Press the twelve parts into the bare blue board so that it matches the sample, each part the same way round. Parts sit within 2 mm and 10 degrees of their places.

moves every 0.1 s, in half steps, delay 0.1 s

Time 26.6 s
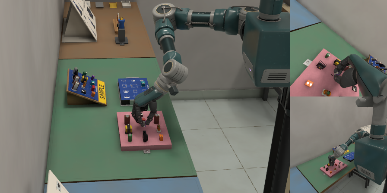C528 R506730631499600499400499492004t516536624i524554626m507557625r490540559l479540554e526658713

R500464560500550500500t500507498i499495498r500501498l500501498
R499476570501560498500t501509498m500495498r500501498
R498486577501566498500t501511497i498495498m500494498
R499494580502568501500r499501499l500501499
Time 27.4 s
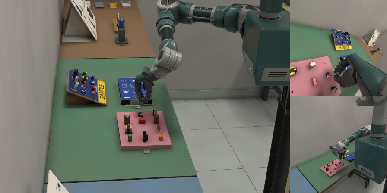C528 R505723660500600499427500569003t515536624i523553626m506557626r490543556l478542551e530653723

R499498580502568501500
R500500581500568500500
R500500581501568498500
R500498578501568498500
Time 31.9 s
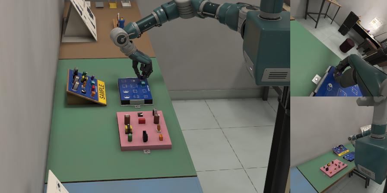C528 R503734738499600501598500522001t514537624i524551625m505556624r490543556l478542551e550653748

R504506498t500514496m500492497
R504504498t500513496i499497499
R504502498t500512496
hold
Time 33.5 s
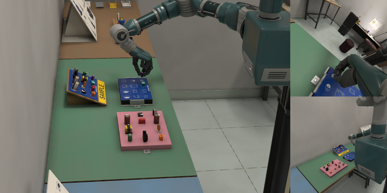C528 R503730738500600501598500522002t514537624i524552625m505556625r490543556l478542551e551652749

R503502497497498500500
R503506497497494500500
R503510497
R503510497499496502500
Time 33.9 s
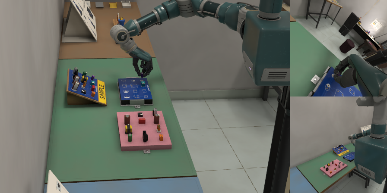C528 R503731738500600499597501523002t514537624i524552625m505556625r490543556l478542551e551652749

R501508498
R503506500
R501506498
R503506497
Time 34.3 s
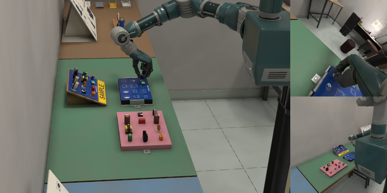C528 R503733738499600498597501525002t514537624i524552625m505556625r490543556l478542551e551653749

R503508497
R503510500
R503508500
hold
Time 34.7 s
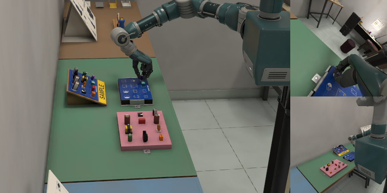C528 R503734738499600498597501525002t515537624i524552625m505556625r490543556l478542551e551653749

hold
R504508498t499516494i498494497m500490495
R504512498t499517494
R504514498
hold
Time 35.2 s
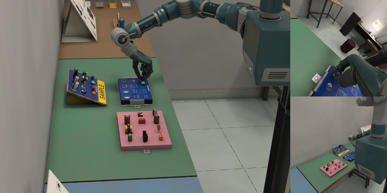C528 R503734738499600498597502525001t515537624i523551625m505556625r490543556l478542551e551653748

R503510500
hold
hold
R504504498t500509497i499497499m500495498
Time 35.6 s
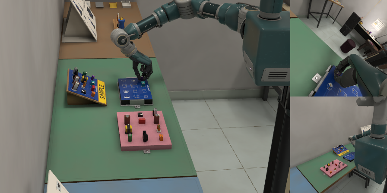C528 R503735738499600498597502525002t515537624i523552625m505556625r490543556l478542551e551654748

Rt499500500i500499500m500499500
R504502498t500499500i500501500m500501500
R504498498t500498500i500502500m500502500
R503496497t500499500i500503500m500503500
R503494497t500498500i500503500m500503500
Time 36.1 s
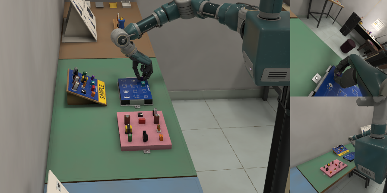C528 R503735738499600498597501525006t515534624i524553625m505558625r490543556l478542551e551654748

R504492495t500495500i501510500m500506500r500498504l501498502
R504486493i500510500m501504500l500499502
R505476478t500497500i500507500r500498507l501498505
R508466460t501498500i500503500m501502500r500500504l500499503
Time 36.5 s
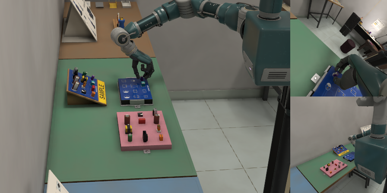C528 R503733737499600498597501525018t514530624i524563625m505563625r490542559l478541553e551653749

R513462428500502500500r500500504l501498504
R517466402500504500500
R518478385501504498500r500500502l501499503e471490476
R519490378501504498500l500500502e461494465
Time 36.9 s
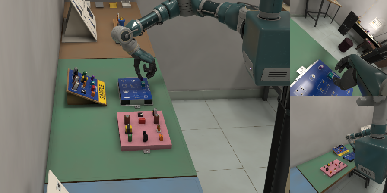C528 R506726720499600499597501523021t515529624i524564625m506565625r490541564l479538557e550651748

R519496375500504500500r500499501e458500460
R520500376500504500500r500499501
R520500376500504500500l500501501
R520500376500504500500
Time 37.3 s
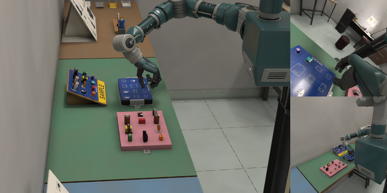C528 R510725693499600500598501521021t515529624i524564625m506565625r490540565l479539559e541650739

R520500376500504500500
R520502376498504499500
R519500375497504500500e458504423
R520500376500504500500e462502418
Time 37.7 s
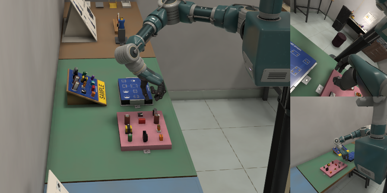C528 R514725666500600500598500518021t515529624i524564625m506565625r490540565l479539560e532653725

R519498378500504500500e467514415
R519500378500504500500e472518412
R519506378499504502500e476514404
R519512380499504502500
